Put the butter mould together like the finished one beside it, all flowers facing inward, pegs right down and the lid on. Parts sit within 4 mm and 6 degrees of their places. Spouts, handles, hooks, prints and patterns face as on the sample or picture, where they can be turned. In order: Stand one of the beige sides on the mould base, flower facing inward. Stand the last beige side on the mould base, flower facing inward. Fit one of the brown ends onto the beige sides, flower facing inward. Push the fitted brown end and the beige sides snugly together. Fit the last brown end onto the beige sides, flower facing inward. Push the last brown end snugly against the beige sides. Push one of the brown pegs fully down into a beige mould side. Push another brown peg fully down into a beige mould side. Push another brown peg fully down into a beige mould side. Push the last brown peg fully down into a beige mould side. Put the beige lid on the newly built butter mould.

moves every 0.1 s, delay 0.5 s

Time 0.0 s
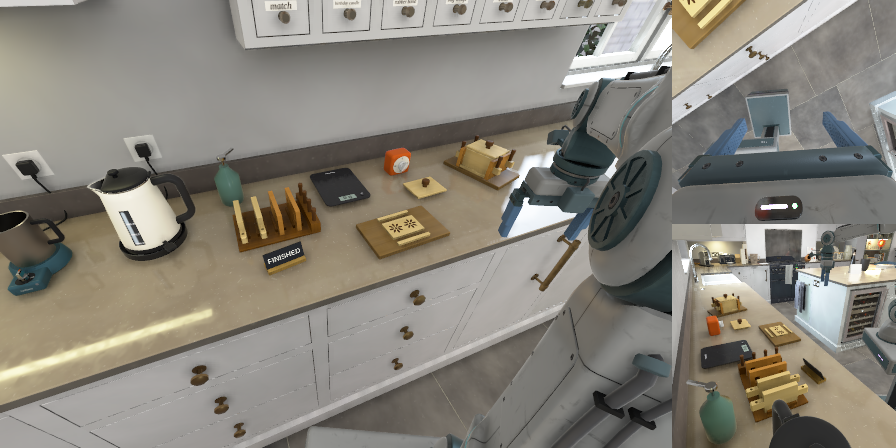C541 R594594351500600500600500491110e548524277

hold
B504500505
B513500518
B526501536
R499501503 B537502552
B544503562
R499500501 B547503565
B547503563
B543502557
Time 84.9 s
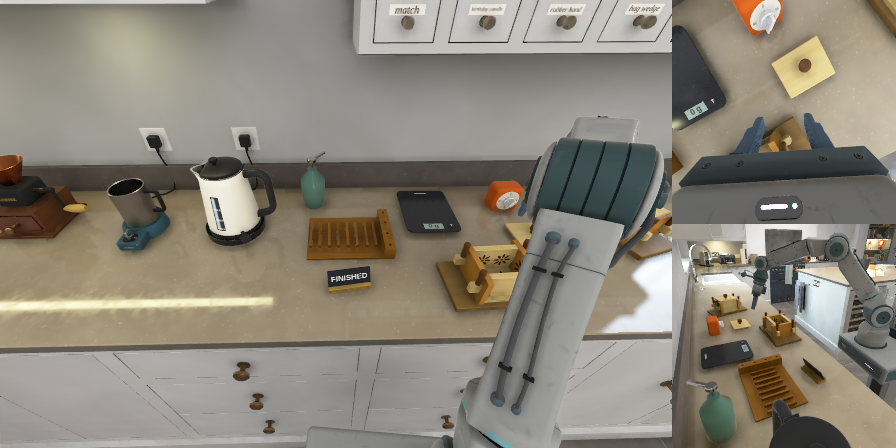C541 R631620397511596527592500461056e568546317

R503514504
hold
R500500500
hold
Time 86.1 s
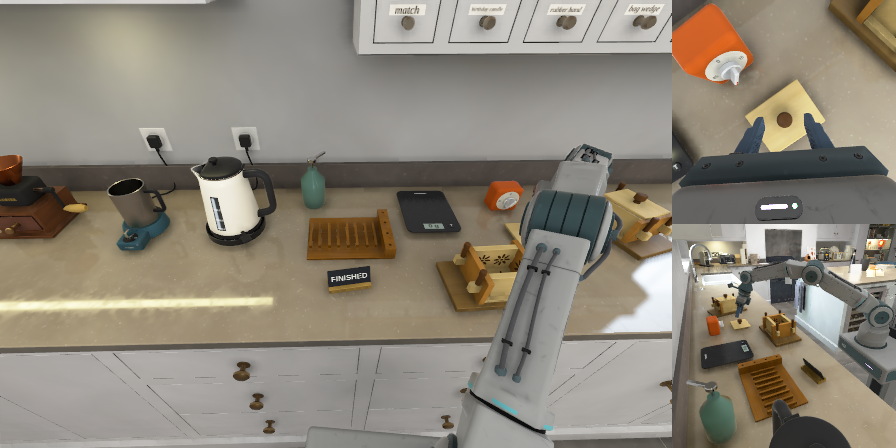C541 R651638414516594531589500454056e583572332

hold
R500500500
R500500500499501500460
R500500500499501500460
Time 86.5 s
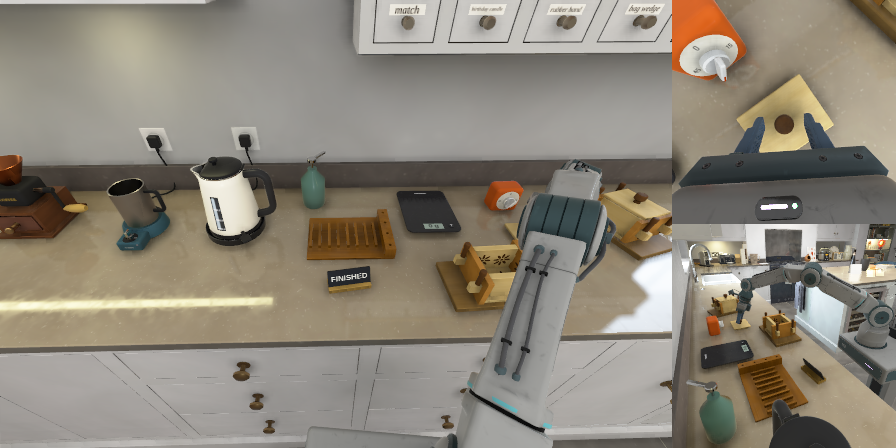C541 R651647415516594531589500454056e584575333

R499500500500500500460
R500500500500500500490
R500500500500500500490
R500500500500500500490
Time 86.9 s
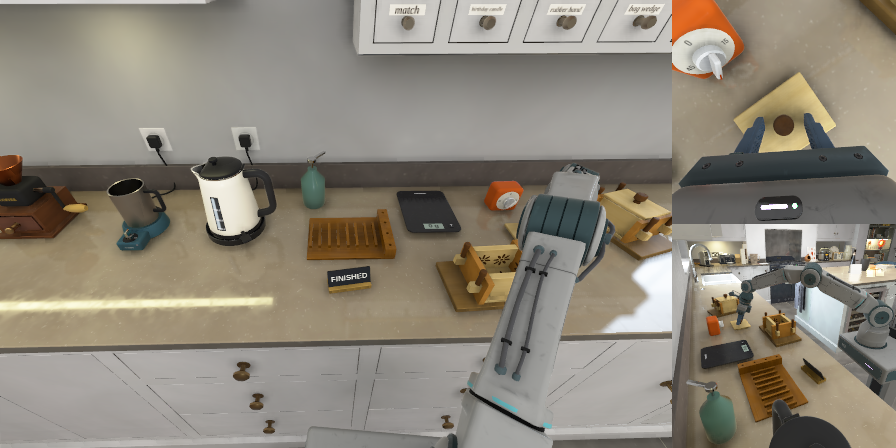C541 R651649415516594530589500453056e584575333

hold
hold
hold
hold
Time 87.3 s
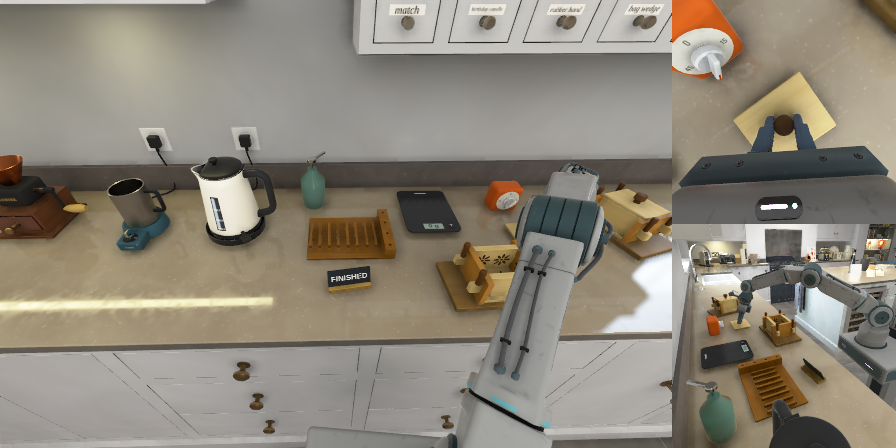C541 R651649415516594530588500453027e584575334

R499485500
R498470499
R495455496
R490450491
R483450484
R475455476
R467464468
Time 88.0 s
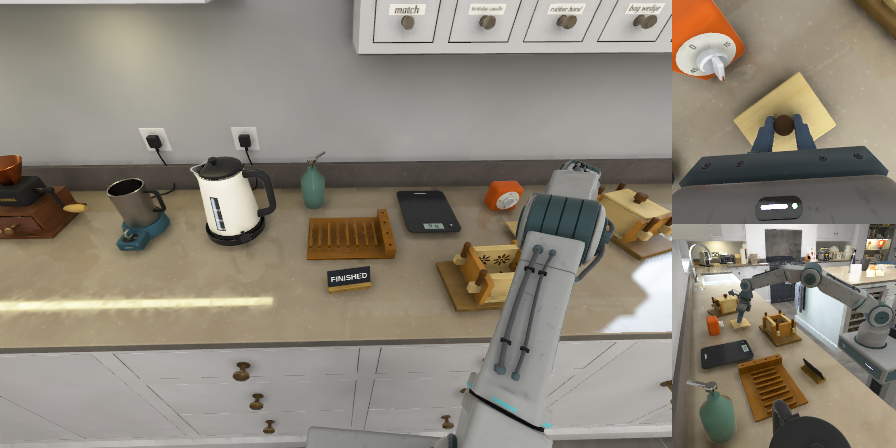C541 R651645414516594530588500453027e584575333

R460474462
R455484458
R453492457
R454497456499499500500
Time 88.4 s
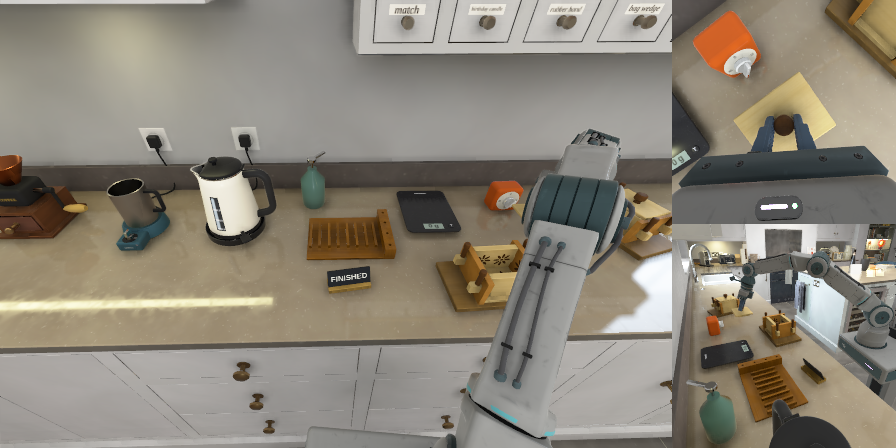C541 R645624409516594530588500453027e579563328

R455499457
R457504459
R461511464
R473518475
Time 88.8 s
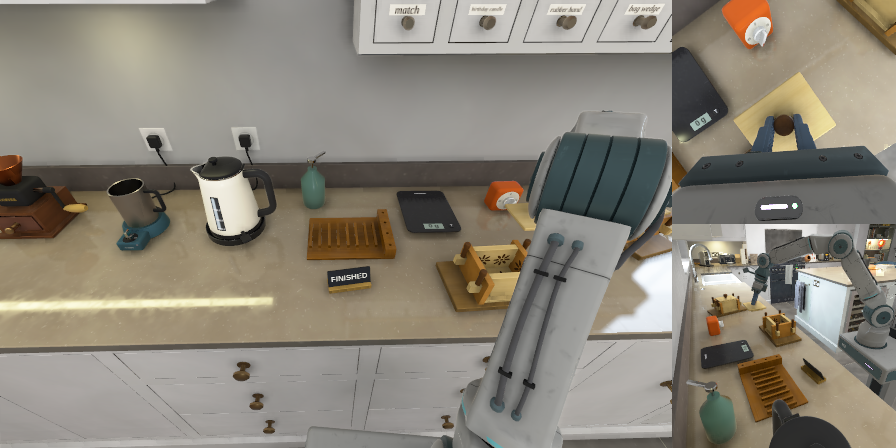C541 R627615393516594530588500453027e564542313

R486521487
R495514495
R499505499
hold
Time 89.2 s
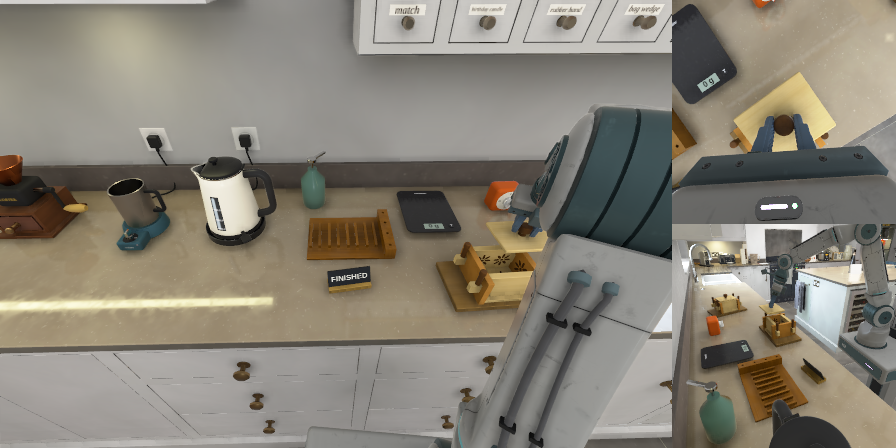C541 R608616375516594530589499454027e551529294

hold
hold
hold
R500502500
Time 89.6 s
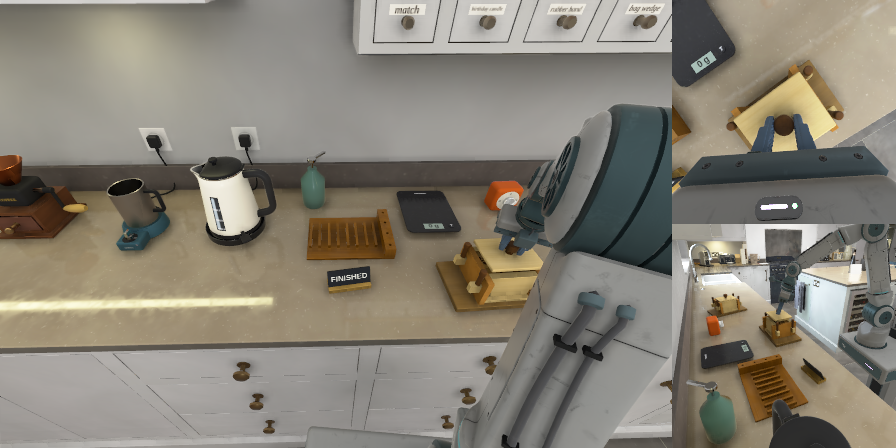C541 R602623369516594530589499454027e548527288

R500504500
R500505501500500501500
R500505500
R500505500
R500505500
R500506500
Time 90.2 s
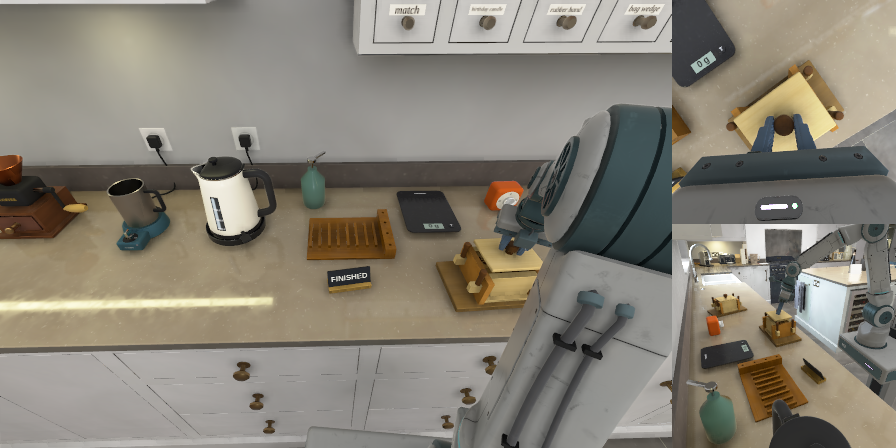C541 R602623370516594530589499454027e549527289

R500506500
R500505499
hold
hold
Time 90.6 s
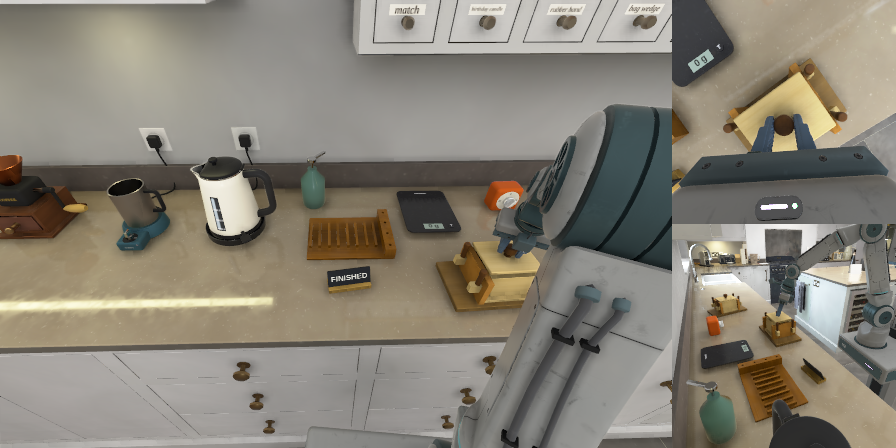C541 R602626370515594530589500454027e549528290

R500500500500500500500
hold
hold
hold
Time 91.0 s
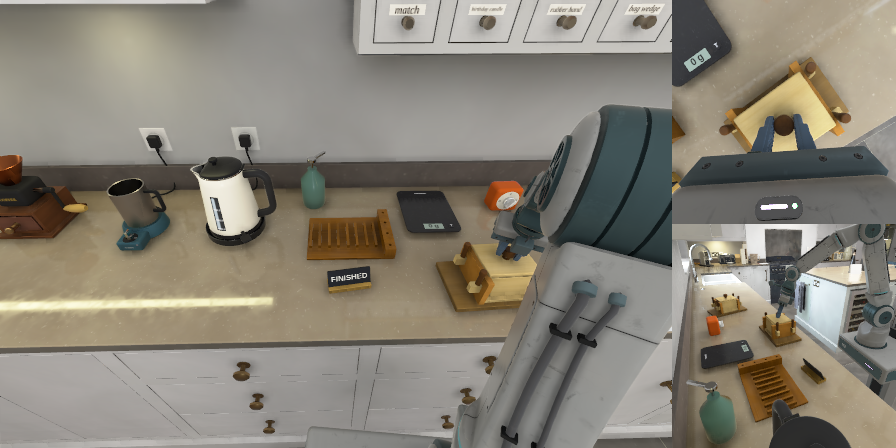C541 R602628370516594530589500454027e550528291

hold
R500500500500500500517
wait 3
R500495500
R500485500
R499472500
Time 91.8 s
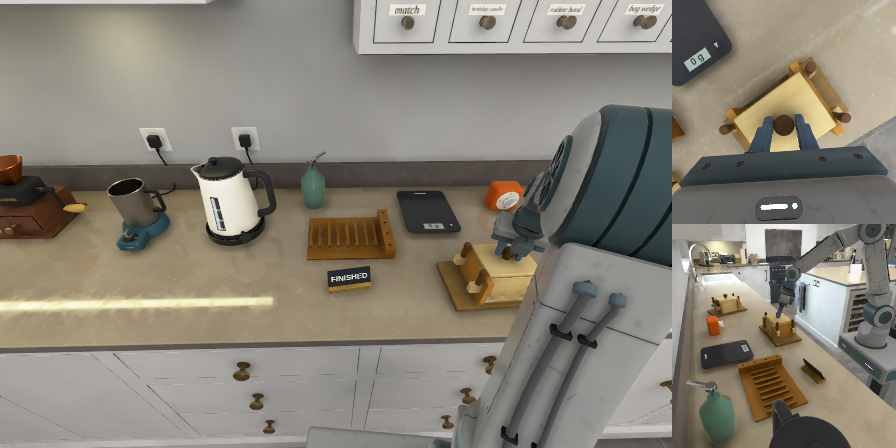C541 R602628370516594530589500454043e550528291

R499459500
R500460500
R501475500
R501491501
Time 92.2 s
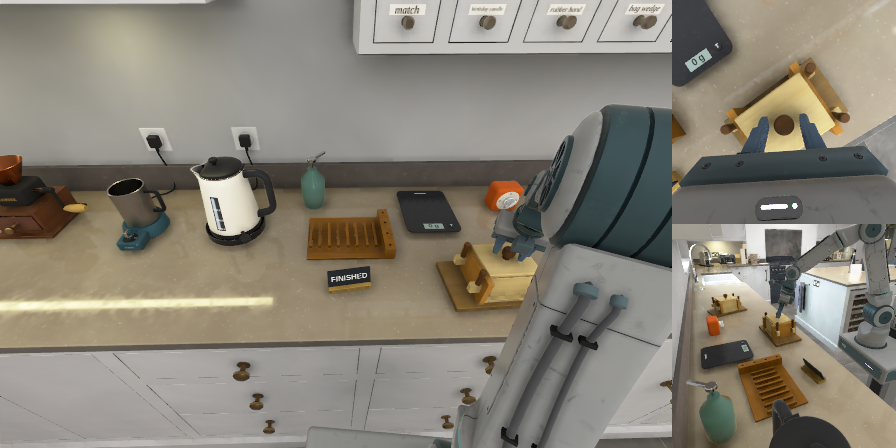C541 R602625370516594530589500454044e549527289

R500498501
hold
hold
hold
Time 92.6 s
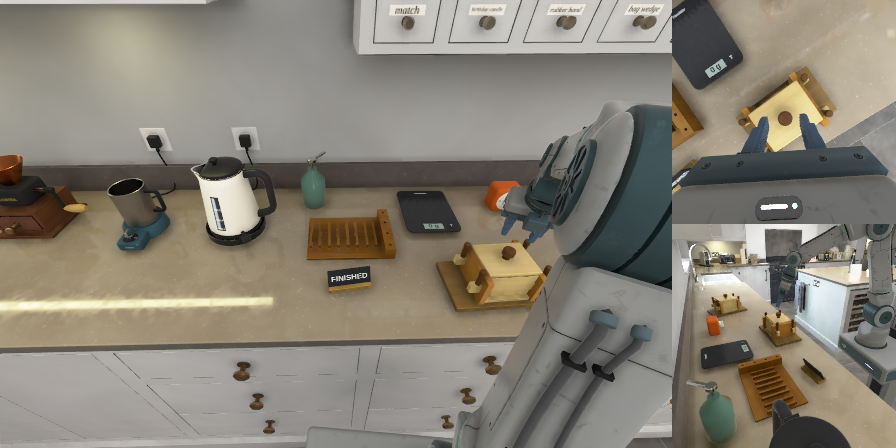C541 R602610370516594530589500454044e547526284

hold
hold
hold
hold
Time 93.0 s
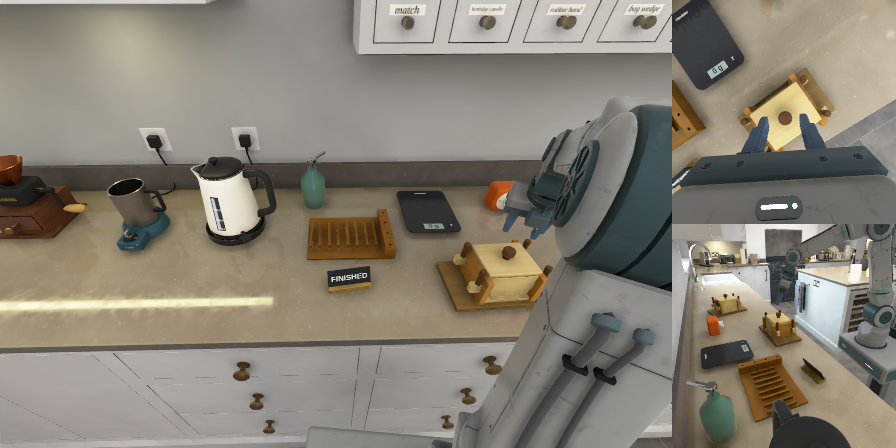C541 R602610370516594530589500454044e547526284

hold
hold
hold
hold
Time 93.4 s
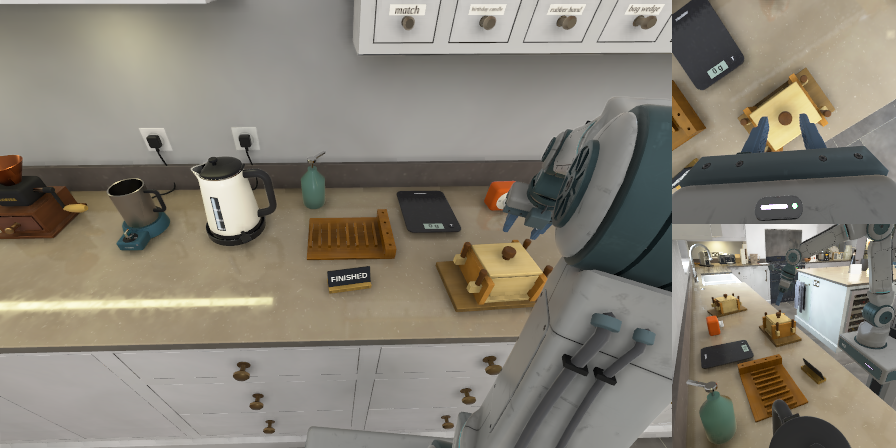C541 R602610370516594530589500454044e547526284

hold
hold
hold
hold
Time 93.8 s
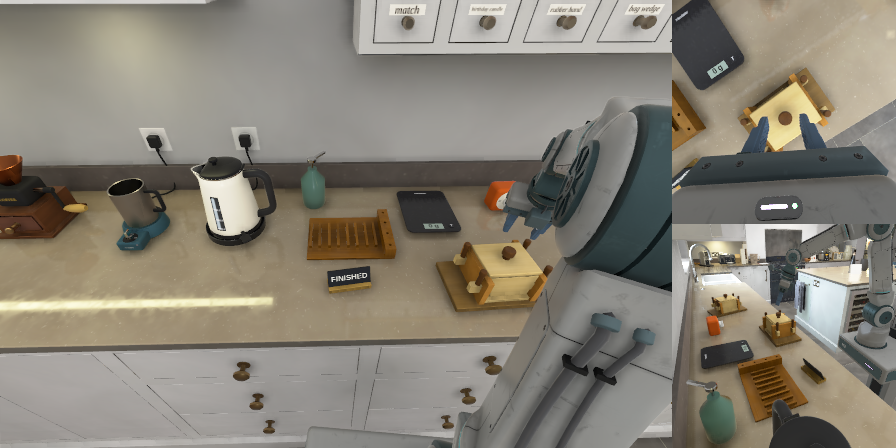C541 R602610370516594530589500454044e547526284

done
